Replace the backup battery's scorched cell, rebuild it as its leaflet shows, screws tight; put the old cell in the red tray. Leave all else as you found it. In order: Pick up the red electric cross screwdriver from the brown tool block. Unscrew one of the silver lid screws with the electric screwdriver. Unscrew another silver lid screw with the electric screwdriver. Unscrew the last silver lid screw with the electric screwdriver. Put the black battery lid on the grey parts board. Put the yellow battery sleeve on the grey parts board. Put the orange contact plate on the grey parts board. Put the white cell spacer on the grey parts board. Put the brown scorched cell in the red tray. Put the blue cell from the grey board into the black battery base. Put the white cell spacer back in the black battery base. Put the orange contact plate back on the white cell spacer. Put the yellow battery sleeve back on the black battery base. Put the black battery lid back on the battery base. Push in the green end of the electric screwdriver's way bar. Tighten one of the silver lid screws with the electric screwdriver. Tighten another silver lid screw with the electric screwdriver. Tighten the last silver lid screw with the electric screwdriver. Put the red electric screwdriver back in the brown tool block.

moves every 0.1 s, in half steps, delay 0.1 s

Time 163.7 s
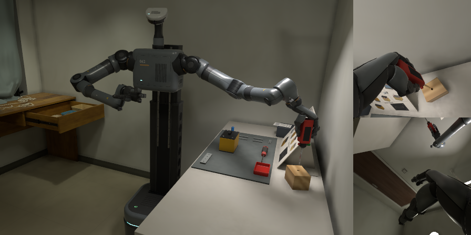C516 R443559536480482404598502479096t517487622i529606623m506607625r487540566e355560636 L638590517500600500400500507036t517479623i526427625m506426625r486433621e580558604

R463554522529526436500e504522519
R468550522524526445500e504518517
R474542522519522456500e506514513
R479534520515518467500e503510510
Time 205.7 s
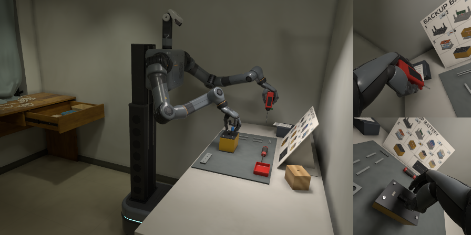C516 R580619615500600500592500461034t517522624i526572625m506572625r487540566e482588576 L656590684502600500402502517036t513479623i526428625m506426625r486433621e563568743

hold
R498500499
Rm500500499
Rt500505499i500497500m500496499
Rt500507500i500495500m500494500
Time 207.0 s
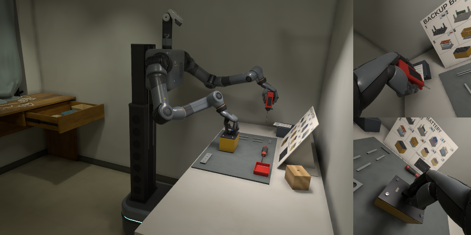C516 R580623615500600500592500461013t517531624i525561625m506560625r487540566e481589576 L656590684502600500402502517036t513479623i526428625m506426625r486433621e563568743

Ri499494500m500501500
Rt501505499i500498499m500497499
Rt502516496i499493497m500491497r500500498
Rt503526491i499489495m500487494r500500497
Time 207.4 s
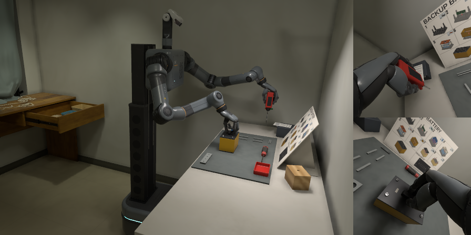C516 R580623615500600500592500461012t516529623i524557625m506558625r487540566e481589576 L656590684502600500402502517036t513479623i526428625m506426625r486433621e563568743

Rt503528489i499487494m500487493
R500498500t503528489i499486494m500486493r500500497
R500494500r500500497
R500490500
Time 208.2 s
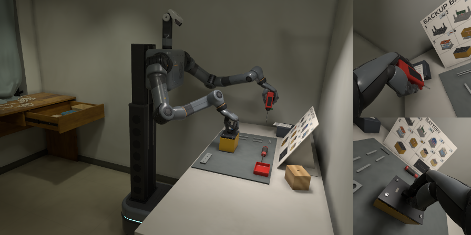C516 R580621615500600500592500461008t516532623i524557624m506556625r487540560e482588576 L656590684502600500402502517036t513479623i526428625m506426625r486433621e563568743

R498488499
R500488500
R500490500r500501499
R499490502
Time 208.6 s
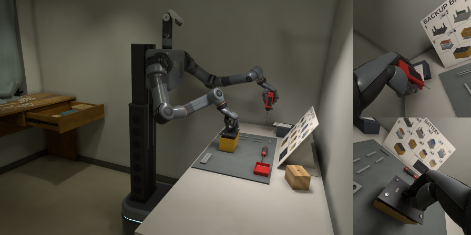C516 R580619615500600500592500461008t516532623i524557624m506556625r487541558e482588576 L656590684502600500402502517036t513479623i526428625m506426625r486433621e563568743

R497488501
R498488499
hold
hold
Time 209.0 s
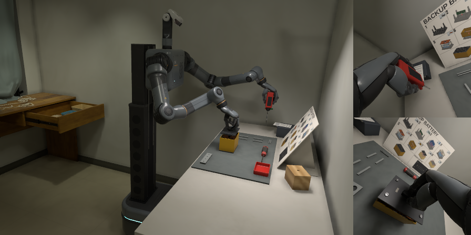C516 R580616615500600500592500461008t516532623i524557624m506556625r487542557e483588576 L656590684502600500402502517036t513479623i526428625m506426625r486433621e563568743

hold
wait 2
R539498483
R580498465
R598500457e569476499
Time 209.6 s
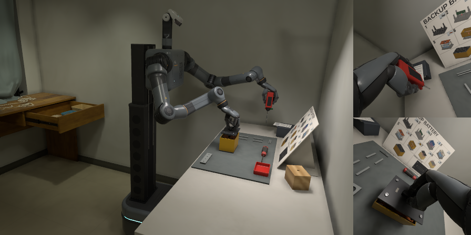C516 R583616613500600499592500461008t516532623i524557624m506556625r487542557e485588576 L656590684503600500402502517036t513479623i526428625m506426625r486433621e563568743

R596504458
R580518465
R560538474
R534560485
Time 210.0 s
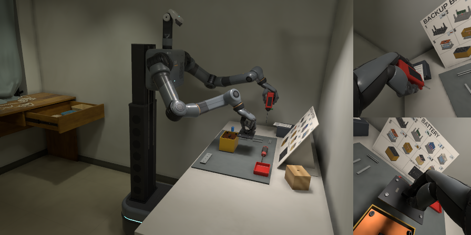C516 R604618605499600500592501461008t516532623i524557624m506556625r487542557e499583577 L657590684502600500402502517036t513479623i526428625m506426625r486433621e563568743

R510578495
R497588501
R496582500
R497558501e497506507
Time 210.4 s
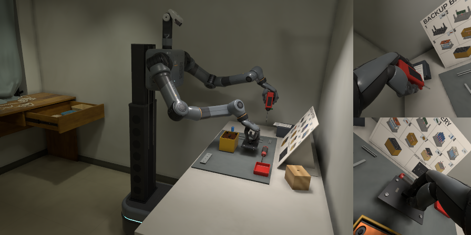C516 R608634603499600500592500461008t516532623i524556624m506556625r487542557e500585581 L657590684502600500402502517036t513479623i526428625m506426625r486433621e563568743

R497532501
hold
R498504499
R498502499
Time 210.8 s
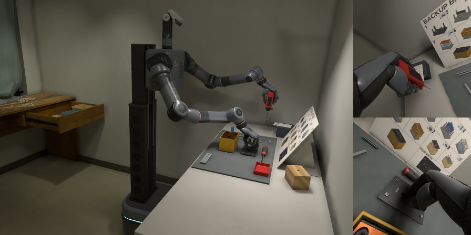C516 R608643603500600500592500461008t516532623i524556624m506556625r487542557e500586583 L657590684502600500402502517036t513479623i526428625m506426625r486433621e563568743

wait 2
Rt503521493i499489496m500489495r500501499
Rt501507498i500496499m500496498r500501500
Rt500499500i500501500m500501500r500499500
Rt500499500i500501500m500501500r500499501
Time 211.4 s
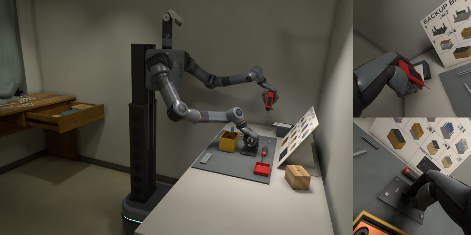C516 R608643603500600500592500461009t516531623i524557625m506557625r486543557e500586583 L656590684502600500402502517036t513479623i526428625m506426625r486433621e563568743

Rt500499500i500502500m500502500
R498500499t500498500i500502500m500502500
Rt500495500i501508500m500507500r500500501
Rt500490500i501514499m500515499r500499505
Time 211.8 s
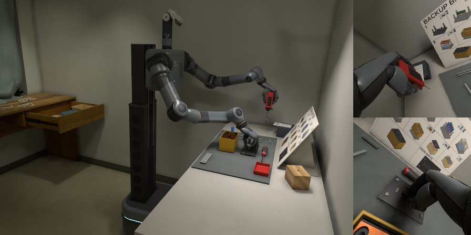C516 R608643603500600500592500461014t516529623i525559625m506559625r487542557e500586583 L656590684502600500402502517036t513479623i526428625m506426625r486433621e563568743

Rt500486500i502521499m500522499r500499505
Rt501483500i502523499m500519500r500499506
Rt501478499i502518500m500516500r500499505
Rt501478500i501515501m500514501
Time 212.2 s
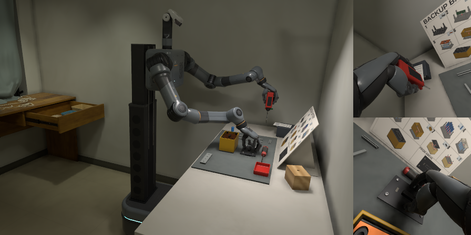C516 R608643603500600500592500461048t516515623i527580624m506580624r487541563e500586583 L656590684502600500402502517036t513479623i526428625m506426625r486433621e563568743

Rt500482499i501510501m500519500r500500502
Rt500488499i501513500m500523499
Rm500512499
Rt500498500m500503500
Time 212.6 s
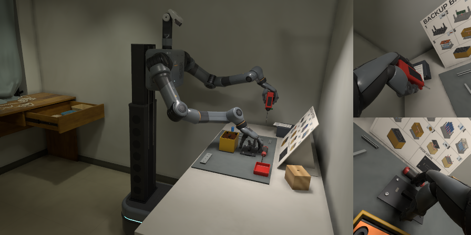C516 R608643603500600500592500461096t517491623i528600625m506605624r487540566e500586583 L656590684502600500402502517036t513479623i526428625m506426625r486433621e563568743

hold
hold
Rm500499500
hold
R500498500 Lt504468490m500513496
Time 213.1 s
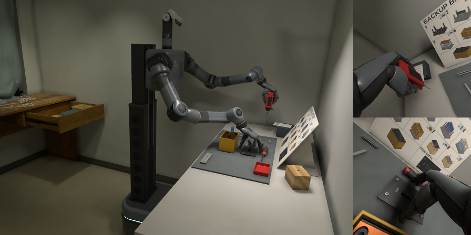C516 R608643603500600500592500461096t517490623i529603624m506604624r487540566e500586583 L656590684502600500402502517036t513479623i526428625m506426625r486433621e563568743

R500490500
R498476499
R498452499
R497430501
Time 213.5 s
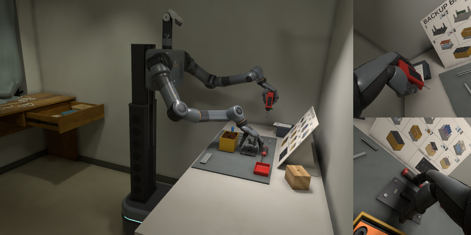C516 R608639603500600500592500461096t517490623i529603624m506604624r487540567e500586582 L657590684502600500402502517036t512479623i526428625m506425625r486433621e563568743

R492418503
R482420508
R454446519e477500482
R428476530e456510485
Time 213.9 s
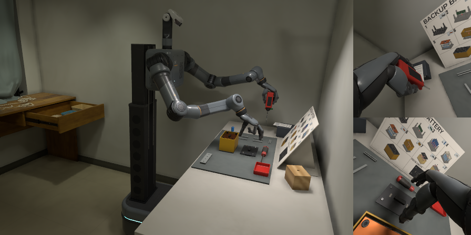C516 R606624604501600500592499461096t517490623i529603624m506604624r487540567e499584579 L657590684502600500402502517036t512479623i526428625m506425625r486433621e563568743

R418492535e446516490
R417498536
R417504536
R422508534
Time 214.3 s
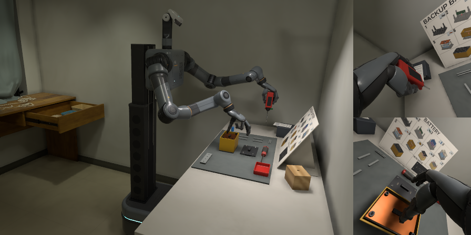C516 R588621612501600500592499461096t517490623i529603624m506604624r487540567e488587576 L656590684502600500402502517036t512479623i526428625m506425625r486433621e563568743

R452506520 Lt507468490
R484504509
R499502502
hold
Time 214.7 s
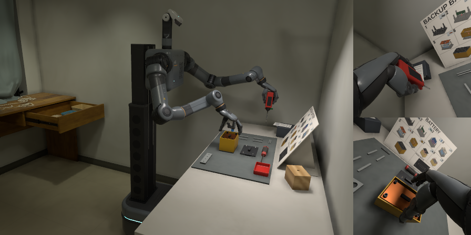C516 R579622615500600500592499461096t517490623i529603624m506604624r487540567e480589577 L656590684502600500402502517036t513479623i526428625m506426625r486433621e563568743

hold
hold
R500524500500498500500
R501546498
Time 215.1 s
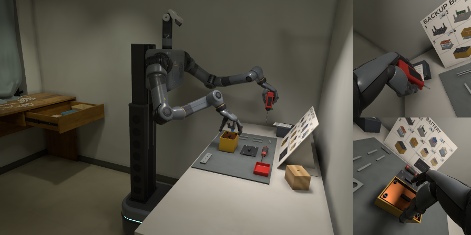C516 R579622615500600500592500461096t517490623i529603624m506604624r487540567e481589577 L656590684502600500402502517036t513479623i526428625m506426625r486433621e563568743

R501534498
hold
R497500501
hold
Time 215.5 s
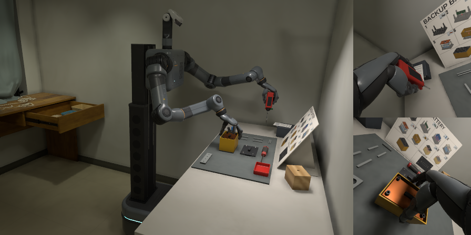C516 R580628615500600500593500462096t517490623i529603624m506604624r487540567e479590577 L657590684502600500402502517036t513479623i526428625m506426625r486433621e563568743

Rt500502500i500495500m500497500
Rt500504501i499493501m500494501
Rt500506500m500494500
Rt500507500i499495500m500495500
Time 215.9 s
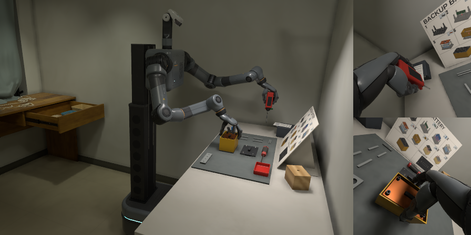C516 R580628615500600500593500462090t517493623i528598625m506600625r487540567e479590577 L656590684502600500402502517036t513479623i526428625m506426625r486433621e563568743

Rm500496500
Rt499500500i500501500m500495500
Rt500499501m500495500
Rt500510501i500495500m500498500
Rt501522501i499490501m500494500r500500498
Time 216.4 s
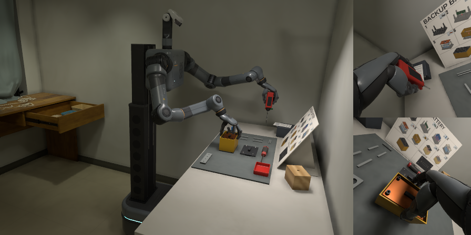C516 R580628615500600500592500462084t517495623i528597625m506596625r487540567e479590577 L656590684502600500402502517036t513479623i526428625m506426625r486433621e563568743

Rt501532500i499486501m500489500r500500497
Rt501531499i499484501m500486499
R500498500r500500497
R500492500r500500497
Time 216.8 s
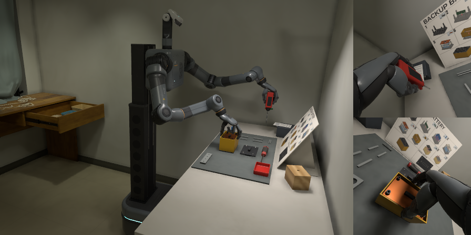C516 R579628615500600500592500462080t517499624i528596625m506596625r487540564e479590577 L656590684502600500402502517036t513479623i526428625m506426625r486433621e563568743

R500484500
R500480500r500500497
R500478500e505494491
R500464500e508492490
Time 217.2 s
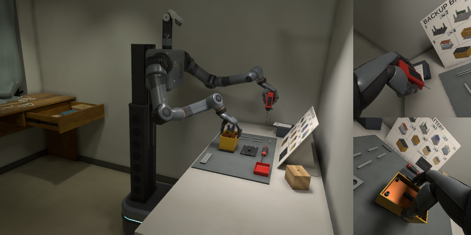C516 R579626615500600500592500462080t516499624i528596625m506596625r487540561e480590577 L656590684502600500402502517036t513479623i526428625m506426625r486433621e563568743

R498452499t503529499r500501498e511494494
R498444499e513494494
R498444499e517494496
R500446500r500501499e519494496
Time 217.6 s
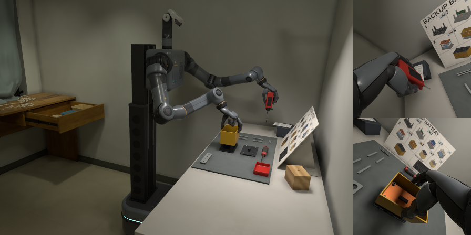C516 R579618615500600500592500462080t516499623i528596625m506596624r487541558e482588576 L657590684502600500402502517036t513479623i526428625m506426625r486433621e563568743

R500450500
R500468500 L500496500
R500486500
hold
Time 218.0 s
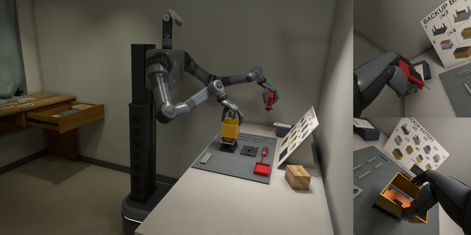C516 R580607615500600500592500462080t517499623i528596625m506596624r487542557e485587575 L657590684502600500402502517036t513479623i526428625m506426625r486433621e563568743

hold
hold
R495500453
R491500408
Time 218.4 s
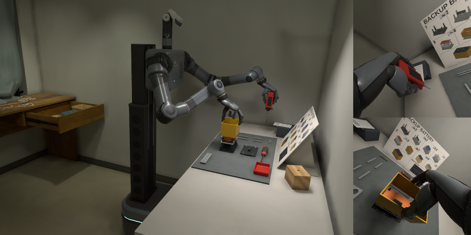C516 R580606614500600500593500462080t517499623i528596625m506596625r487542557e486587575 L657590684502600500402502517036t513479623i526428625m506426625r486433621e563568743

R489500391
R489500391e452470458
R491498391
R492500394498502499500
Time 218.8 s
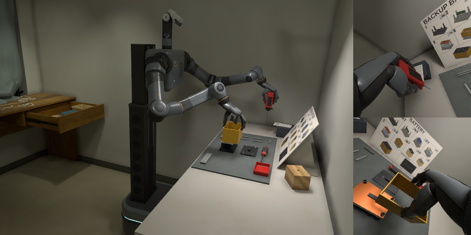C516 R578606590500600500593500462080t517499623i528596625m506596624r487542557e475582566 L657590684502600500402502518036t513479623i526428625m506426625r486433621e563568743

R491506396497502501500
R490516404
R494546438
R497574475
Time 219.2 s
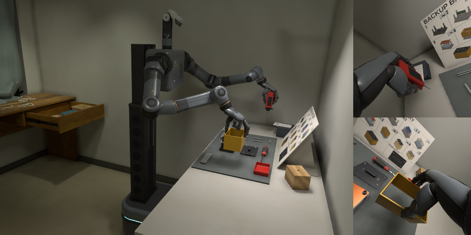C516 R576609569499600499592500462080t517499623i528596625m506596624r487542557e467577561 L657590684502600500402502517036t513479623i526428625m506426625r486433621e563568743

R497586497
R499582504
R499560504
R497532501
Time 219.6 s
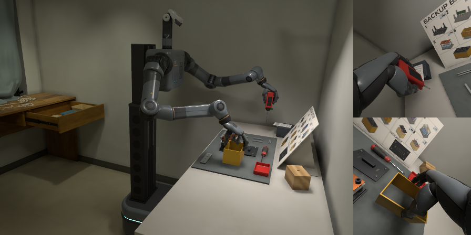C516 R576627567499600499592501462080t517499623i528596625m506596624r487542557e464580564 L657590684502600500402502517036t513479623i526428625m506426625r486433621e563568743

hold
R499502502
hold
hold
R500500500500500500500
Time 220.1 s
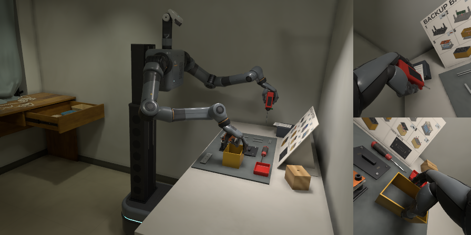C516 R576629567500600499592500461080t517499623i528595625m506595624r487542557e463581566 L656590684502600500402502517036t513479623i526428625m506426625r486433621e563568743

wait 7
Rt502520501i499489501m500490500
Rt501506500i500497500m500497500
Rt500499500i500501500m500501500
Rt500499500i500501500m500502500
Rt500499500i500502500m500502500
Rt500499500i500502500m500502500
Rt500495500i501506500m500506500r500499502
Rt500493499m500506500r500499505
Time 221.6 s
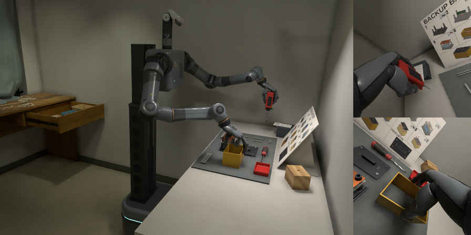C516 R576630567500600499592500462085t517496623i528598624m506598624r487542557e463581566 L657590684502600500402502517036t513479623i526428625m506426625r486433621e563568743

Rr500499505
Rt500498500r500499506
R497500501r500499505
hold
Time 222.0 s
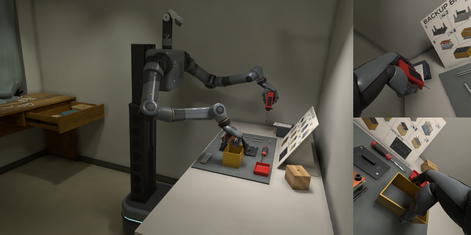C516 R576630567500600499592500462096t516489622i529604624m506604624r487541563e464581566 L657590684502600500402502517036t513479623i526428625m506426625r486433621e563568743

hold
hold
R500498500
R500488500
R500478500
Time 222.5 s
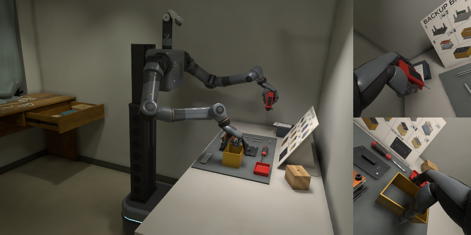C516 R576629568499600499592500461096t516489623i529604624m506604624r487540566e463581566 L657590684502600500402502517036t513479623i526428625m506426625r486433621e563568743

R498466499
R498462499
R500476500
R500492500
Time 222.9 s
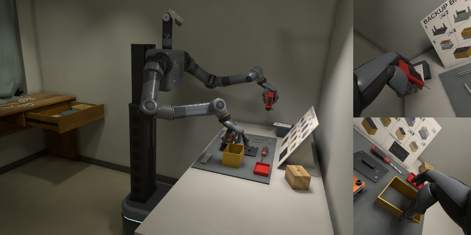C516 R576622567500600499592500462096t516489623i529604624m506604624r487540566e463580564 L657590684502600500402502517036t513479623i526428625m506426625r486433621e563568743

hold
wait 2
Rm500492500
Rt500499500i500501500m500471494
Rt500498500m500450474
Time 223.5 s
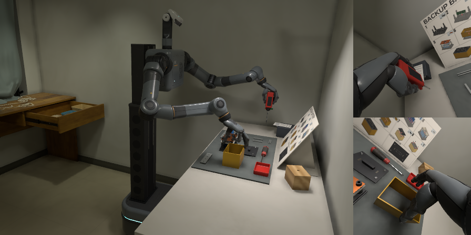C516 R576622567500600499592500461095t516489623i529604624m506599624r487540566e464580564 L657590684502600500402502517036t513479623i526428625m506426625r486433621e563568743

Ri500501499m500452460
Rm500471459
hold
hold
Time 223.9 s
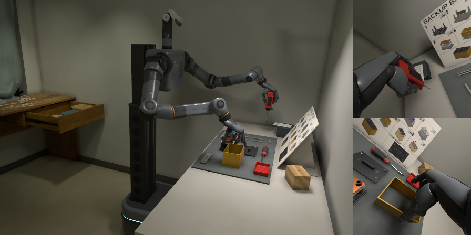C516 R576622567500600499592500461069t516488622i529601625m506545581r487540566e464580564 L657590684502600500402502517036t513479623i526428625m506426625r486433621e563568743

Rm500499497
Rm500500499
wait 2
R501494535501504498500t501511502i500497500
R506492569501510498500t500516500i499492500
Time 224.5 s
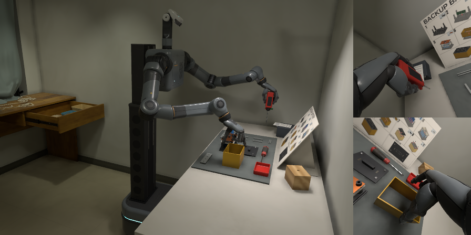C516 R576622567500600499592500462068t516488622i529601625m506544575r487540566e464580564 L657590684502600500402502517036t513479623i526428625m506426625r486433621e563568743

R506494584499512497500t500517496i499491499
R506496588499512497500t500514490
R506498588500512496500t501513486i500493493
R505498588500512496500t500511489i499489486e529526537
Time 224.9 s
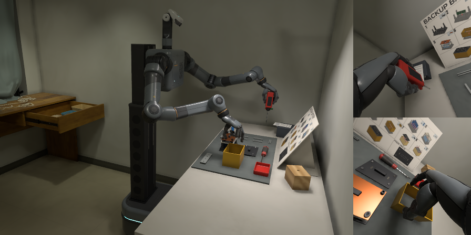C516 R577621584501600499589498454043t517507619i528590625m506544575r487540566e468586571 L657590684502600500402502517036t513479623i526428625m506426625r486433621e563568743

R505500588499510497500t500510493i499489485
R506500588499510497500t500509498i500490490
R506504584501512496500t500511500i499490497
R505510575501510498500t500509500i499489499
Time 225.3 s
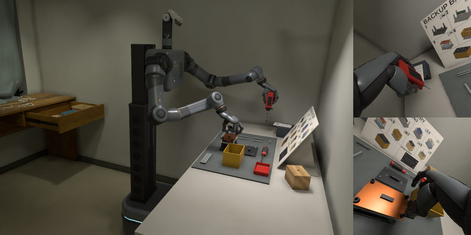C516 R579621604504600498584495446023t517521608i527577609m506544575r487540566e475592581 L657590684502600500402502517036t513479623i526428625m506426625r486433621e563568743

R502508544t500501500i500499500
Rt501501498i500497498m500500498r500500499
R498502499501500498500t500496500i500496500m500500499r500500501
Rt499500500i500495500
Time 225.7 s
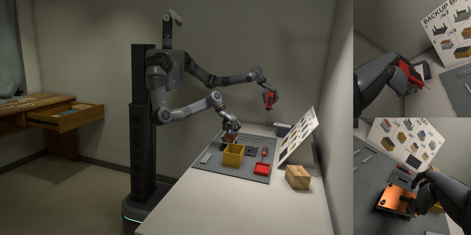C516 R580623614505600497582494443013t518527607i526570609m506544575r487540566e479595587 L657590684502600500402502517036t513479623i526428625m506426625r486433621e563568743

Rt500502501i500496501m500500501r500500501
Rt500502500i500499500
Rt501506498i500494498m500500499r500500498
Rt500500499i500499500m500500501r500501500
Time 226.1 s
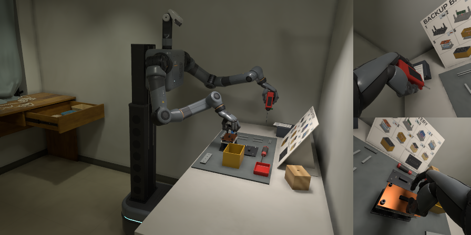C516 R580623614506600498582494443009t517528608i526564609m506544575r487540567e478595587 L657590684502600500402502517036t513479623i526428625m506426625r486433621e563568743

R498502499t500501500i500498500m500500499
R497514501t499499501i500502501m500500501r500500501
R497528501500502500500
R497530501
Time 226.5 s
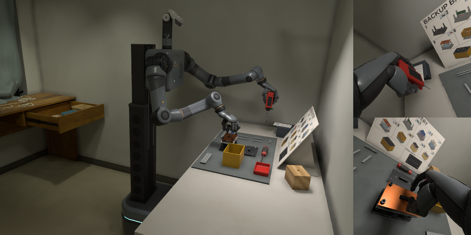C516 R579624614506600498582494443007t517530607i525562608m506544574r487541567e478595587 L657590684502600500402502517036t513479623i526428625m506426625r486433621e563568743

R497524501e497498497
R500522500
R498520499
R498512499
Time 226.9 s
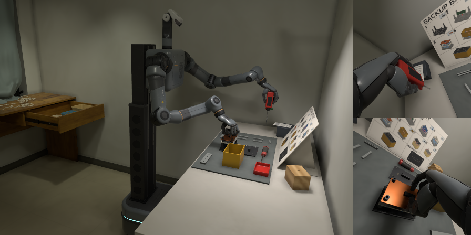C516 R579630614506600498581494442007t517529607i525563609m506544575r487540567e477595587 L657590684502600500402502517036t513479623i526428625m506426625r486433621e563568743

hold
hold
Rt501500501
Rt501503501i500498500
Rt500505500i499495500
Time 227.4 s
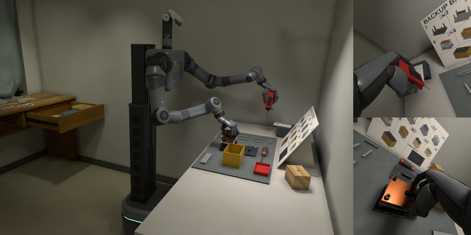C516 R579632614506600498581494442007t517530607i525563609m506544575r487540567e476595587 L656590684502600500402502517036t513479623i526428625m506426625r486433621e563568743

Rt500504500
Ri500495500
Rt500499501i500495500
Rt500497501i499495500
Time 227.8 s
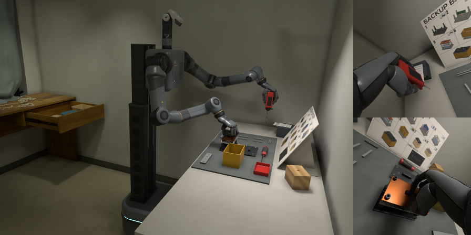C516 R579632614506600498581494442001t517534607i525558609m506544575r487540567e476595587 L656590684502600500402502517036t513479623i526428625m506426625r486433621e563568743

Rt501501499i500498498m500500499
Rt501508496i499493495m500500497r500500497
Rt502515493i499489491
Rt502515494i499488492m500500497r500500497
